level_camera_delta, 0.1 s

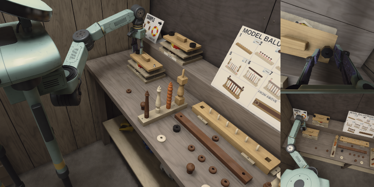R -16 645 1302, 0 100 0, -73 0 68, 44. Base. Camera 763, 0 61 79, 100 0 0

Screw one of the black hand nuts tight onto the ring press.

R500500500500496500500 B500500500
